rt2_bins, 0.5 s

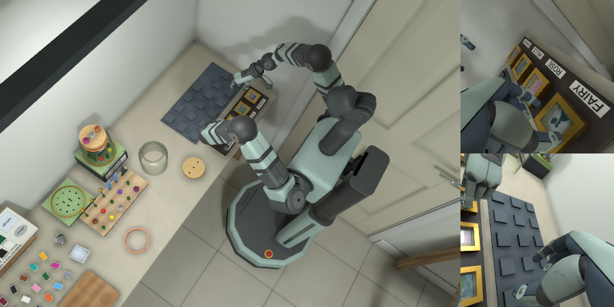R 482 -150 148, 0 0 -100, 76 64 0, 25, tips 13 13 105, 12 65 105, 5 37 62, -8 34 56. L 438 31 54, 1 1 -100, 1 100 1, 28, tips 13 -13 105, 12 -70 106, 5 -36 62, -8 -34 56. Base. Camera 175 720 1526, 11 -39 -91, -82 -55 14

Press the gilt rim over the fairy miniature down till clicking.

0 127 128 128 128 128 128 176 128 128 128 128 128 128 128 128 128 128 128 128 128 128 130 128 128 128 174 127 129 127 128 131 127 128 128 128 128 128 128 128 128 128
